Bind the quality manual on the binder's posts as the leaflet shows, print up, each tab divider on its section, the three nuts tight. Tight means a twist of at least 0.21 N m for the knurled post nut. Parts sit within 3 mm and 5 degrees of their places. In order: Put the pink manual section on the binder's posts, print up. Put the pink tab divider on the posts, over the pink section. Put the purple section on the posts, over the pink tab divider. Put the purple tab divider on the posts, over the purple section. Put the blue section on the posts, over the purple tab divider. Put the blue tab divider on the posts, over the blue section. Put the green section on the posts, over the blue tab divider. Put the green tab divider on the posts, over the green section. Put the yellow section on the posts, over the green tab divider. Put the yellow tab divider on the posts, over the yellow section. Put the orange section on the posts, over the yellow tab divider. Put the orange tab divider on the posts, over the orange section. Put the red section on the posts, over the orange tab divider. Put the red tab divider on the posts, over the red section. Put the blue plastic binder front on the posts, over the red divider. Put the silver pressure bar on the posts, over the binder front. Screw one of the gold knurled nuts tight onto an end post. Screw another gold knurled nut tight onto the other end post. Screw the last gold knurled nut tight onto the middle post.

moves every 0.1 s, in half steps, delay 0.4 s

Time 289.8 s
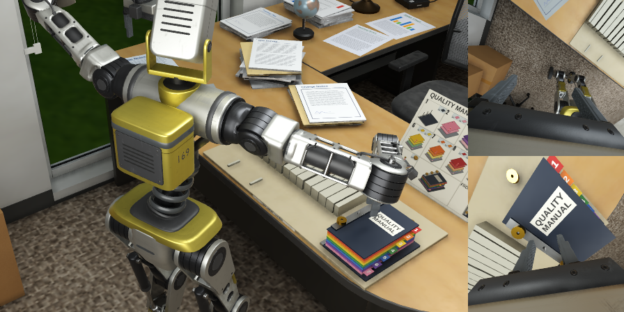C536 R603780571499600500501500400043e586704506 L437702667500600500584500446110e373661638

R570538524501440497500
R536566512501468497500
R514568503501486497500
R506552501
R503528501
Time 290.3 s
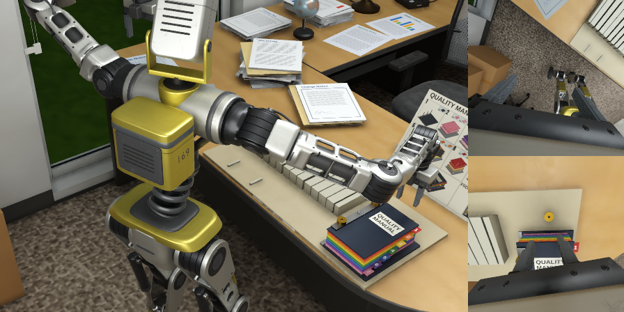C536 R633781581499600500580501439043e589718525 L437702667500600500584500446110e373661638

R500510500
hold
hold
R502514499
R503528501497500499500
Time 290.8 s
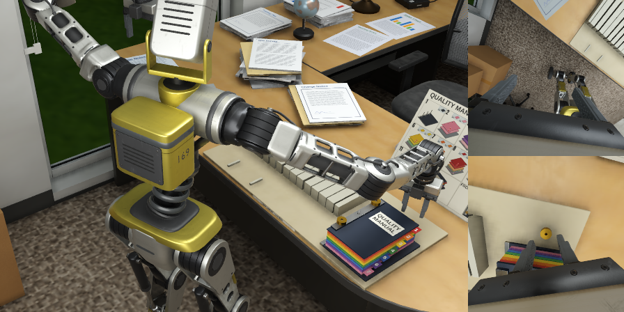C536 R638795583500600500588501452043e588724534 L437702667500600500584500446110e373661638

R501538502
R499538503
R499536498
R500532500
R500518500
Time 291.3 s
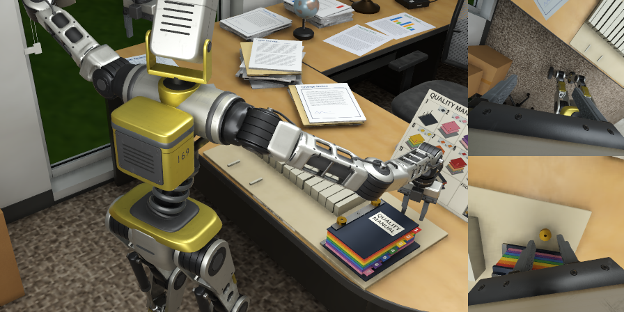C536 R638798583500600500588500452043e587725535 L437702667500600500584500446110e373661638

R500506500
hold
R500500500500502500460
R500500500500502500460
R500500500500500500471
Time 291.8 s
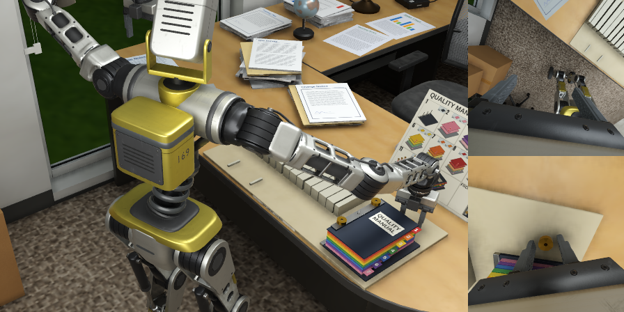C536 R638806583500600499588500452043e586729539 L437702667500600500584500446110e373661638

hold
hold
hold
R500480500
R500458500
